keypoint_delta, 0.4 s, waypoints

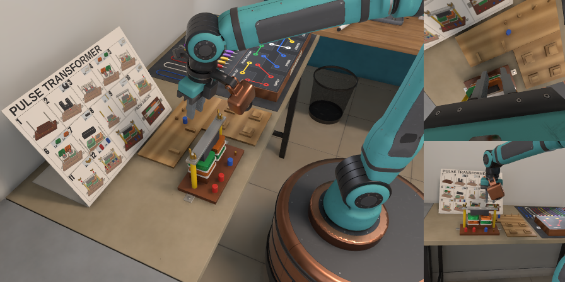R -48 590 709, -14 99 10, 57 0 82, 27. Camera 726, 0 70 71, 100 0 0

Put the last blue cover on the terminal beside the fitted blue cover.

R466545593501501500500500501
